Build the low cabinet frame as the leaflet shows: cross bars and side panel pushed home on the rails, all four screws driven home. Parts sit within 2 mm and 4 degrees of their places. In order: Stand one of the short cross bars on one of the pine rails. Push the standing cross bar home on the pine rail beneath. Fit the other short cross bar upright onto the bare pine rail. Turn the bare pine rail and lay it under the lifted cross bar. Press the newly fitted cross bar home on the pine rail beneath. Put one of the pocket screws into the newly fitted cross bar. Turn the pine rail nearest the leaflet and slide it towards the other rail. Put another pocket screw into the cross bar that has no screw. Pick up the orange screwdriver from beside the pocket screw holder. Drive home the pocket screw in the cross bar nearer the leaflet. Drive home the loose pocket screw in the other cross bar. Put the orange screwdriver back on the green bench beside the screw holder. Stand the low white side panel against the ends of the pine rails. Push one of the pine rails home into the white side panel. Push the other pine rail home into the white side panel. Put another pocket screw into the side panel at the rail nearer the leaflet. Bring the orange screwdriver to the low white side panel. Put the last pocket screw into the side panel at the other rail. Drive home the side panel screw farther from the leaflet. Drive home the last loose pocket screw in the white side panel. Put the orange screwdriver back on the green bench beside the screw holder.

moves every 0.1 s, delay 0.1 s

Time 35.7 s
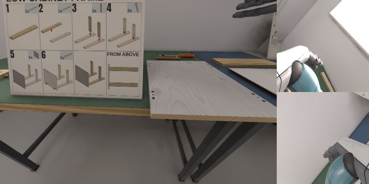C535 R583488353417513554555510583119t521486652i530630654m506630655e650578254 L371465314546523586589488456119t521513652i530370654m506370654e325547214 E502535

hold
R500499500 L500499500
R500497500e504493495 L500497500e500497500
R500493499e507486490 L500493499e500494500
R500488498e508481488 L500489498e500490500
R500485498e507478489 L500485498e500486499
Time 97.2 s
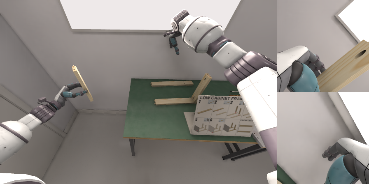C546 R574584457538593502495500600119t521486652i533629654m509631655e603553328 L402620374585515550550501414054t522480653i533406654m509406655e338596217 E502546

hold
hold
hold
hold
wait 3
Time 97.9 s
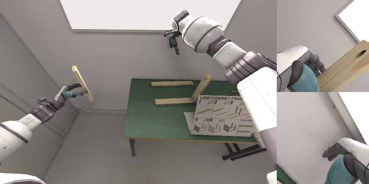C546 R574584457538593502495500600119t521486652i533629654m509631655e603553328 L402620374585515550550501414054t522480653i534406654m509406655e338596217 E502546

hold
hold
hold
hold
hold
hold
Li500515497m499516495
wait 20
R500511496t500506502i500498501m500499500
R499524493499501500500t500510502i500495501m500495500
R500540491498501500500t500512501i500492500m500492500
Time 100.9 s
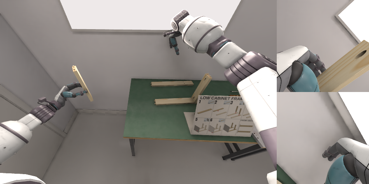C546 R574585457537593502495499600119t521487652i533628654m509630655e604554327 L403620374585515550550501414054t522480653i534406654m509406654e338596217 E502546

R499546492498500501500t500512500i500490500m500489500
R500553494498500501500t500510500i500490500m500489500e504523494
R500555496t500510500i500490500m500489500e501522495
R500553498t500505500i500491500m500489500
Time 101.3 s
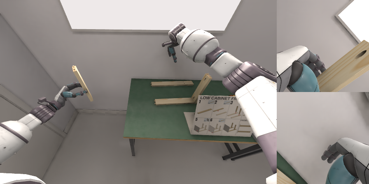C546 R574603454537593500496502600096t521502653i533617655m509619655e606563325 L402620374585516550550501414054t522480653i534406654m509406654e338596217 E502546

R500553498t500504500i500497500m500495500
R501555499i500497500m500495500
R501555501500500501500t500504500i500499500m500499500
R500554503501500501500t500499500i501500500e491521498
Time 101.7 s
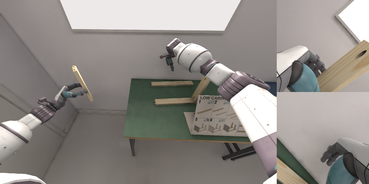C546 R574625453537593499496503600082t521508653i533609655m509610655e604572323 L403620374585516550550501414054t522480653i534406654m509406654e338596217 E502546

R500554504t500499500i500501500m500499500
R499554506502501500500t500506500i500497500m500496500
R498552509502500500500t500501500i500500499m500499500
R498543510502500499500t500501500m500499500
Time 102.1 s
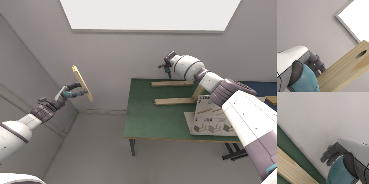C546 R574647455536593499496502600079t521509654i533608655m509608655e598581323 L402620374585516550550501414054t522480653i534406654m509406654e338596217 E502546

R499532509502499498500t500497500i500501500m500501500 Lt504468493i498515498
R499517505
hold
Ri500499500
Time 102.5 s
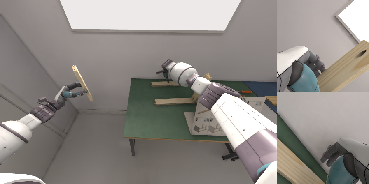C546 R574661458537593501496501600078t521509654i533608655m509607655e590586324 L403620374585516550550501414054t523480653i534406655m509406654e338596217 E502546

hold
hold
R500515500
R500529500
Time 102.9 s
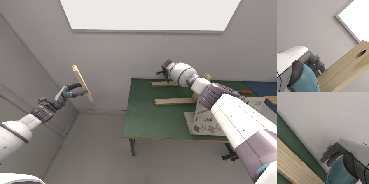C546 R574661458537593502496500600078t521509654i533607655m509607655e590587325 L402620374585516550550501414054t523480653i534405655m509406654e338596217 E502546

R500537498e485511501
R500530500
R501521500
R500518499
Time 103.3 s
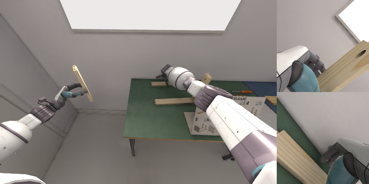C546 R574672458537593501496500600078t521509654i533607655m509607655e585590325 L402620374585516550550501414054t523480653i534405655m509406654e338596217 E502546

R500512499
R500507501
R500507500
R501508499
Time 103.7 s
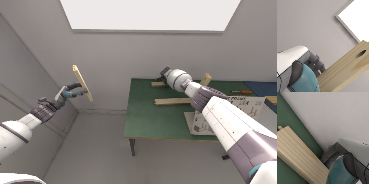C546 R574677459537593502496500600077t521509654i533606654m509607655e581592325 L403620375585515550550501414054t523480653i534405655m509406654e338596218 E502546

hold
Ri502502501
Lt502468493m499515496
Ri503502501
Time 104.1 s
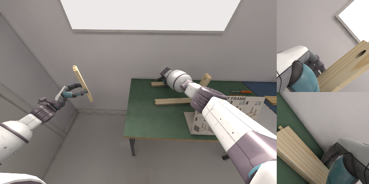C546 R574677459537593504495498600077t521509654i532606654m509607655e582593325 L403620375585515550550501414054t523480653i534405655m509406654e339596218 E502546

Ri503503500
R501505500
R501503500i503504500
R501501500t500502500i502498500m500496500
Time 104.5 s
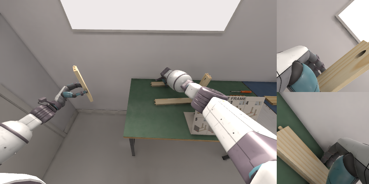C546 R574677459537593504496498600077t521509654i533606655m509607655e582593325 L403620375585515550550501414054t522480653i534405655m508406654e339596218 E502546

Rt500504500i501496500m500495500
Rm500495500
Rt500504500i500495500m500495500
Rt500504500i500495500m500495500
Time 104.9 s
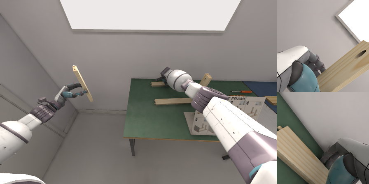C546 R574677459537593503496499600072t522512654i533605655m509603655e582592325 L402620374585516550550501414054t522480653i534405655m508406654e338596217 E502546

Rm500495500
Rt500504500i500495500m500495500
Rt500503500i500495500m500495500
Rt500504500m500495500
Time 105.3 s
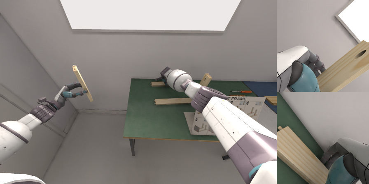C546 R574677459537593502496499600064t522515654i533602655m509597655e582592325 L403620374585515550550501414054t522480653i534405655m508406654e338596217 E502546

Rt500504500i501495500m500500499
Rt500499500i501495500m500501500
hold
Ri500495500
Ri500495500
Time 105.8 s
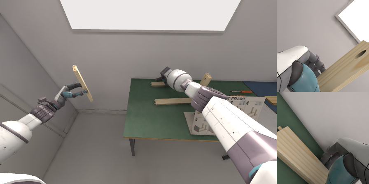C546 R574677459537593502496499600060t522516654i534597655m509597655e582592325 L403620374585515550550501414054t522480653i534405655m508406654e338596217 E502546

Ri500495500
Rt500501500i500499500m500499500 Lt501468493i499516497
Rt500512498i500495499m500494498
Rt501524496i499489498m500489497
Rt502532494i499484498m500485496
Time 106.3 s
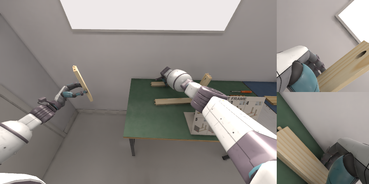C546 R574677459537593502496499600056t522519653i533595654m509595654e582592325 L403620374585515550550501414054t521480653i534406655m509406654e338596217 E502546

Rt502529494i499484497
Rt502530494i499483497m499483496
hold
Rm499484496
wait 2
R501500499
R501498499
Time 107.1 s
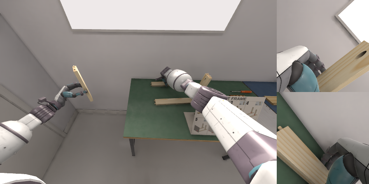C546 R574677459537593502495499600054t522520653i533594654m509594654e582592325 L403620374585515550550501414054t521480653i534406655m509406654e338596217 E502546

R501494499
R501490499
R500486500
R499485500
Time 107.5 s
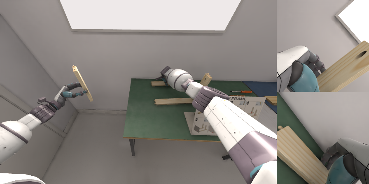C546 R574675458537593502496500600054t522520653i534594654m509594654e584591324 L402620374585515550550501414054t521480653i534406655m509406654e338596217 E502546

R499490500
hold
R500501499
Rt502530493i498483497m500489497 Lt504468493
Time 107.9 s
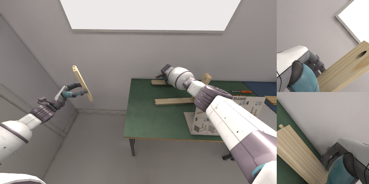C546 R574671459537593502496500600052t522520653i534594654m508591654e585590325 L403620374585515550550501414054t521480653i534406655m509406654e338596217 E502546

hold
hold
hold
R500500498
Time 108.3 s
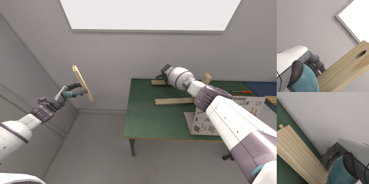C546 R574671458537593502496500600051t522521653i534595655m509591654e585590325 L402620374585515550550501414054t522480653i534406655m509406654e338596217 E502546

hold
hold
hold
R500506500
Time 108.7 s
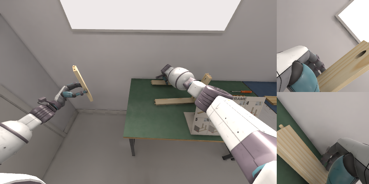C546 R574671458537593502496500600051t522521653i534595655m509591654e586590324 L402620374585515550550501414054t522480653i534406655m509406654e338596217 E502546

R500512500
R500516499
R498512499
R491507498
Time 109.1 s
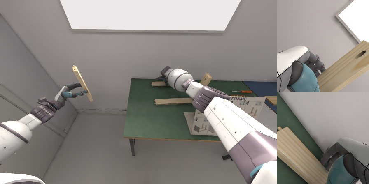C546 R574675458538593502496500600052t522521653i534595655m509591654e584592324 L403620374585516550550501414054t522480653i534406655m509406654e338596217 E502546

R481505496
R469504493e494503501
R462504492e492503502
R458504492e489503502
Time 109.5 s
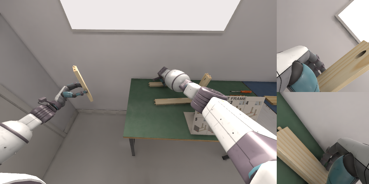C546 R566676457538593503496499600052t522521653i534595655m508591654e582593325 L402620375585515550550501414054t522480653i534406655m509406654e338596218 E502546

R457504492e486504502
R456504491e484505503
R458504491e483504503
R464504492e484503502
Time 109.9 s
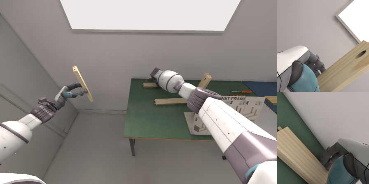C546 R549676454538593503496499600052t522521653i534595655m508591654e577594325 L403620375585516550550501414054t522480653i534406655m509406654e338596218 E502546

R472504494t502522496i498486497m500491498e486502502
R484504497t500508499i499495499m500497499e491502501
Rt500499500i500501500m500501500e496501501
R498504499
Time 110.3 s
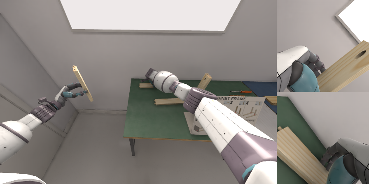C546 R540676452538593503496499600053t522520653i533595655m508591653e573595326 L403620375585515550550501414054t522480653i534406655m509406654e339596218 E502546

Ri501501500m500502501
Rt500501500i500501500
Rt500499500i500503500m501504501
Rt500495500i500506500m501508501
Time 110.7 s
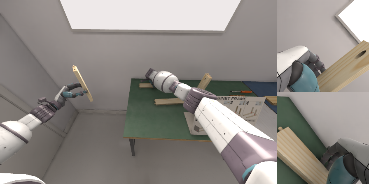C546 R540676452537593502496499600057t521518653i534597655m508594654e573595326 L402620374585516550550501414054t522480653i534406655m509406654e338596217 E502546

Rt500491500i500509500m501513501
Rt500491500i500508500m501513500
Rt500495500i500506500m500506500
Rt500499500i500502500m500501500
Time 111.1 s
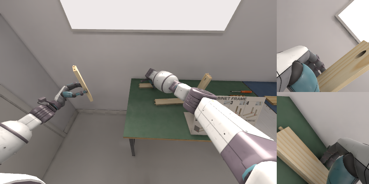C546 R540677452537593502496500600077t521509653i534606655m509607654e572595326 L402620374585515550550501414054t522480653i534406655m509406654e338596217 E502546

hold
Ri500499500
R502499500
R508491500500500503500
R516484500500500506500
R527486500500501510500
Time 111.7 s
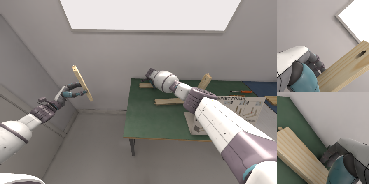C546 R541675452536593502495500600077t521509653i534606655m509607655e574594325 L403620374585515550550501414054t522480653i534406655m509406654e338596217 E502546

R534495499499501513500
R537502499499500514500
R535501501499500513500
R522500501500500509500
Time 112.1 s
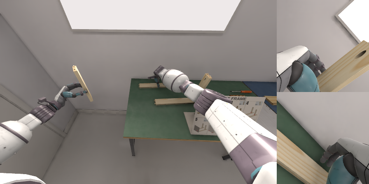C546 R552672452521598501496500600077t521509653i534606655m509607655e587595322 L402620374585516550550501414054t522480653i534406655m509406654e338596217 E502546

R509501500
hold
hold
hold
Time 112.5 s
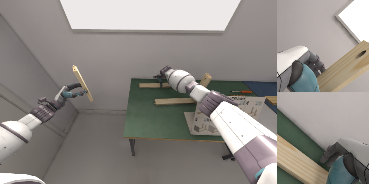C546 R557673452514599501496500600077t521509653i534606655m509607655e591595320 L402620374585516550550501414054t522480653i534406655m509406654e338596217 E502546

hold
R503505499
R505510498
R504513498500501500500
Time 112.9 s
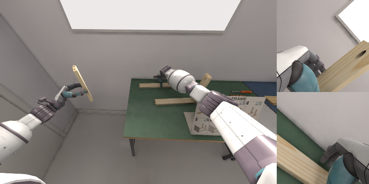C546 R557673452514599501496500600077t521509653i534606655m509607655e591595320 L402620374585515550550501414054t522480653i534406655m509406654e338596217 E502546

R501511500e497501501
R499508500
R500507500
hold
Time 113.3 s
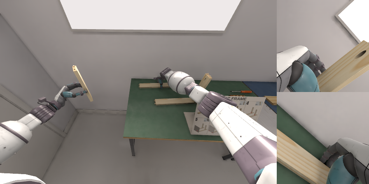C546 R558677451514599501497500600077t521509653i534606655m509607655e591596320 L402620374585515550550501414054t522480653i534406655m509406654e338596217 E502546

hold
hold
hold
R501502500
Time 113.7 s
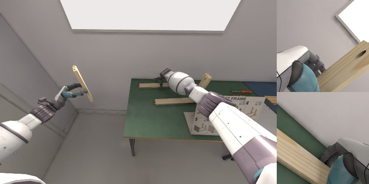C546 R558678452513599502497499600077t521509653i534606655m509607655e590597320 L403620374585515550550501414054t522480653i534406655m509406654e338596217 E502546

R501501499t500502500i500498500m500498500
Rt500505500i500495500m500495500
Rt500505500
R500501500t500505500i500495500m500495500
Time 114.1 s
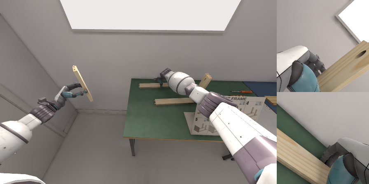C546 R558678451513599502497499600074t521511653i534606655m509605655e591597319 L402620374585515550550501414054t522480653i534406655m509406654e338596217 E502546

Rt500504500i500495500m500495500
Rt500504500i500495500m500495500
Rt500504500i500495500m500499500
Rt500504500i500495500m500501500
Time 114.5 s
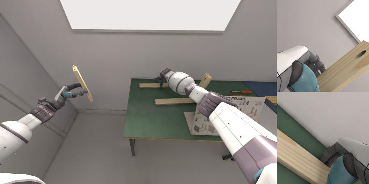C546 R558678451513599501497499600063t521516653i534601655m509599655e591596319 L403620374585515550550501414054t522480653i534406655m509406654e338596217 E502546

Rt500504500i500495500
Rt500504500i500495500
Rt500499500i500499500
Rt501509499i500495500m500494499
Rt501521497i499489499m500489498
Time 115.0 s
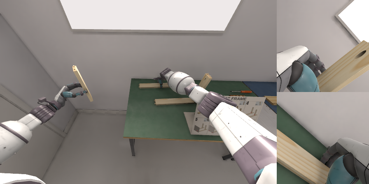C546 R558678451513599501497499600059t521519653i534598655m509600655e591596320 L403620374585515550550501414054t522480653i534406655m509406654e338596217 E502546

Rt502531493i499484497m500485496
Rt502529494
Rt502530493i499482497m500484496
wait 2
R500498500
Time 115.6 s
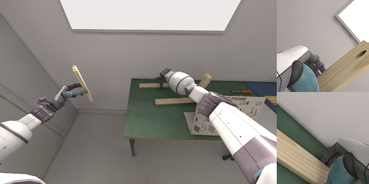C546 R558678451514599501497499600054t522523653i534597654m509597654e591596320 L403620374585515550550501414054t522480653i534406655m509406654e338596217 E502546

R500494499
R499485498499499499500
R495476495498497499500
R485474485495492498500
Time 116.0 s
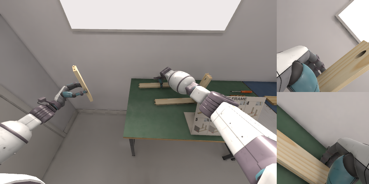C546 R558674450514599500496500600054t522522653i534596654m510597654e592596319 L402620374585516550550501414054t522480653i534406655m509406654e338596217 E502546

R476479473492488496500
R470487466491484495500
R470492465491482496500e511494497
R471497464491481498500e511496496
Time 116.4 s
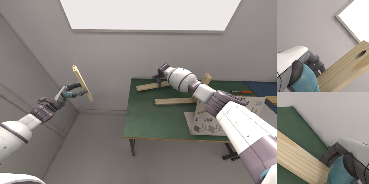C546 R549667440520598495479510597054t521522653i534596654m510597654e597593318 L402620374585515550550501414054t522480653i534406655m509406654e338596217 E502546

R471497463492481500500e511498496
R472499462493481500500e512502494
R472499462494481501500e512502493
R471500461495480502500e511503492
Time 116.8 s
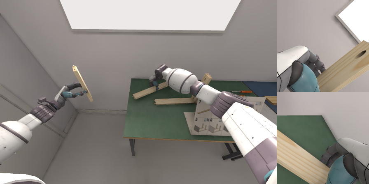C546 R538666425524597492455519587054t521522653i534596654m510597654e602592316 L402620374585515550550501414054t522480653i534406655m509406654e338596217 E502546

R472500460495480503500e512503491
R472500458496480504500e512505490
R472500457497481505500e512506489
R472499457498481506500e512506488
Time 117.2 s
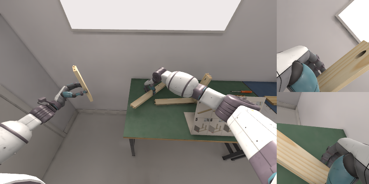C546 R526666409523597493432521570054t521522653i534596654m510597654e608594312 L402620374585515550550501414054t522480653i534406655m509406654e338596217 E502546

R472500457499482506500t504530493m499485497e511506488
R473501456499482506500e512508488
R473500457500482506500e511508488
R473501456501482507500e510509488
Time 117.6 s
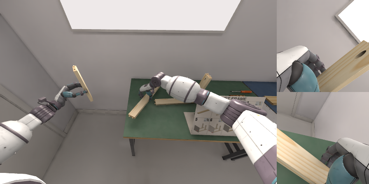C546 R515666392517599498415516551054t522522653i534596654m509596654e612596307 L402620374585515550550501414054t522480653i534406655m509406654e338596217 E502546

R473501457502483507500e509508487 Lt502468493i498516497m500514497
R472502456503482506500e507509488
R472504456504482505500e504509490
R473507458504481505500
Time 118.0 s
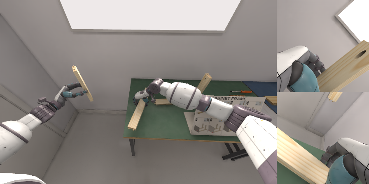C546 R504667375509599506404507528054t523522653i534596654m509596654e616600303 L402620374585515550550501414054t521480653i533406655m509405655e338596217 E502546

R475510461504482504500
R481516471503486503500
R487519482501491502500
R495514492500496501500
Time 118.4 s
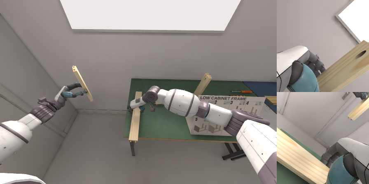C546 R495672361502599513400502507054t523522653i534596654m509596654e616604299 L403620374585515550550501414054t521480653i533406655m509405655e338596217 E502546

hold
hold
hold
hold
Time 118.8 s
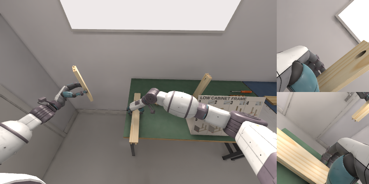C546 R494675360502599513400501505054t523522653i534596654m509596654e615606299 L402620374585516550550501414054t521480653i533406655m509405655e338596217 E502546

hold
Rt501531493
R500498501
hold
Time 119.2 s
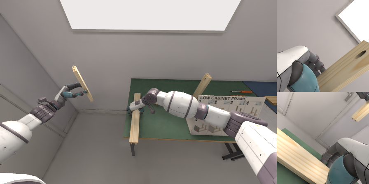C546 R494675360502599512400501505054t522522653i534596654m509596654e615606299 L402620374585516550550501414054t521480653i533406655m509405655e338596217 E502546

hold
hold
R500503500
R500506500
R500507499
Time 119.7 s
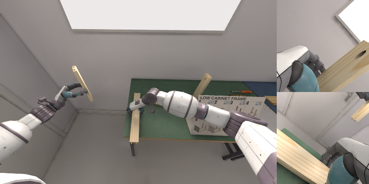C546 R494675361502599513400501505054t522522653i534596654m509596654e615606299 L403620374585515550550501414054t521480653i533406655m509405655e338596217 E502546

R500506500
R500505500 Lt504469493m500515496
R500504500
R500502499
